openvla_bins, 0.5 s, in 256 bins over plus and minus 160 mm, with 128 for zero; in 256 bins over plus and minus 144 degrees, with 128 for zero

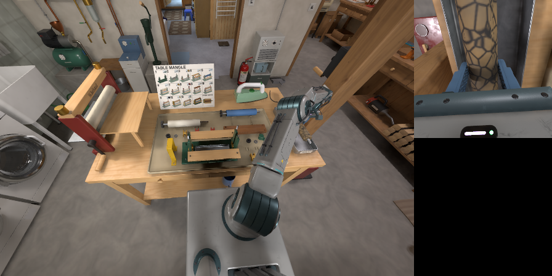R 595 -94 898, 0 58 81, -100 7 -5, 47. Base. Camera 741, 0 -59 -81

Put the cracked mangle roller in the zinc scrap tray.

128 142 148 128 128 128 86 128 128 128
